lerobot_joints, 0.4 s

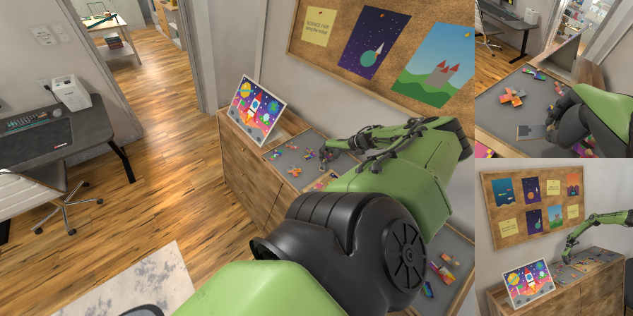R joints -56 81 49 46 90, 222 -671 78, -4 16 -99, 100 -7 -5, 5, tips 14 37 124, 24 57 125, 7 56 125, -10 41 63. Torso joints 916. Base. Head -40 52. Camera 108 -49 714, 47 -39 -79, -64 -77 0
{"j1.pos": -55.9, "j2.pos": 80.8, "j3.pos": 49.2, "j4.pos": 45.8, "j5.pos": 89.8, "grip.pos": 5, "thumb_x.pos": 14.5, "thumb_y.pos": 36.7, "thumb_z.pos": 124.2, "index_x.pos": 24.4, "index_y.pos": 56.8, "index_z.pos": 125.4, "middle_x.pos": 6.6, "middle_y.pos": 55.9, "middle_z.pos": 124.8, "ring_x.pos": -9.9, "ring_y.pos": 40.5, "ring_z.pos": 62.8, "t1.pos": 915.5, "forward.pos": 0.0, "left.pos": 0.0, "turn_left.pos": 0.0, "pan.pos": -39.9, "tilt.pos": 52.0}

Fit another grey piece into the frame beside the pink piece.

{"j1.pos": -55.9, "j2.pos": 80.9, "j3.pos": 48.8, "j4.pos": 46.7, "j5.pos": 90.3, "grip.pos": 0, "thumb_x.pos": 14.9, "thumb_y.pos": 40.7, "thumb_z.pos": 123.0, "index_x.pos": 23.1, "index_y.pos": 54.9, "index_z.pos": 124.8, "middle_x.pos": 6.5, "middle_y.pos": 55.0, "middle_z.pos": 124.4, "ring_x.pos": -9.9, "ring_y.pos": 40.5, "ring_z.pos": 62.6, "t1.pos": 915.5, "forward.pos": 0.0, "left.pos": 0.0, "turn_left.pos": 0.0, "pan.pos": -39.9, "tilt.pos": 52.0}
